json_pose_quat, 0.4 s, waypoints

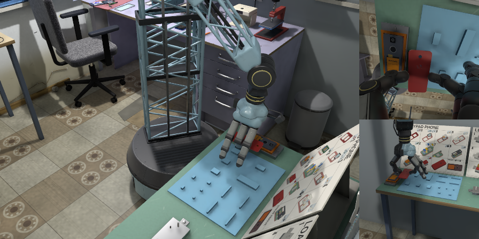R 671 78 63, -4 -3 -100, 66 -75 -1, 41, tips 0 -35 158, 30 110 167, 0 30 160, -30 111 168. Camera 1421 -356 798, -77 20 -61, 26 97 0
{"arm": {"position": [0.671, 0.078, 0.063], "rotation": [0.005, 0.934, 0.355, -0.025], "gripper": 0.041, "thumb": [0.000, -0.035, 0.158], "index": [0.030, 0.110, 0.167], "middle": [0.000, 0.030, 0.160], "ring": [-0.030, 0.111, 0.168]}}

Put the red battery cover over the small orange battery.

{"arm": {"position": [0.647, 0.141, 0.055], "rotation": [-0.005, 0.952, 0.307, 0.002], "gripper": 0.027, "thumb": [0.000, -0.032, 0.157], "middle": [0.000, 0.025, 0.159]}}
